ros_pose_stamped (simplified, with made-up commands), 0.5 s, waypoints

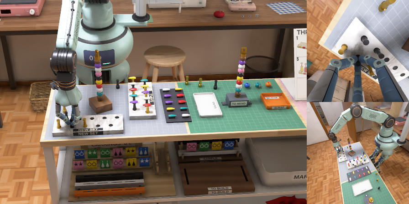R 610 -92 47, -1 0 -100, -20 98 0, 4, tips 0 -9 146, 9 5 147, -10 5 146. Base. Camera 1926 93 965, -84 8 -54, 8 100 1
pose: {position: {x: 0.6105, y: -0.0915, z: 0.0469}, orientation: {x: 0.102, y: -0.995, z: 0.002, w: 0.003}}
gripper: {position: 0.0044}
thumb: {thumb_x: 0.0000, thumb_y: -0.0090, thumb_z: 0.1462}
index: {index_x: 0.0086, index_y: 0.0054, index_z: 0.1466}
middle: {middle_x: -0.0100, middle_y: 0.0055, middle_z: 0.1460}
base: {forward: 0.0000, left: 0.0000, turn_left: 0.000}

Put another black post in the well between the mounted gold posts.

pose: {position: {x: 0.6085, y: -0.0918, z: 0.0709}, orientation: {x: 0.102, y: -0.995, z: 0.002, w: 0.003}}
gripper: {position: 0.0344}
thumb: {thumb_x: 0.0000, thumb_y: -0.0251, thumb_z: 0.1465}
index: {index_x: 0.0219, index_y: 0.0128, index_z: 0.1465}
middle: {middle_x: -0.0232, middle_y: 0.0133, middle_z: 0.1463}
base: {forward: -0.0002, left: -0.0001, turn_left: 0.000}
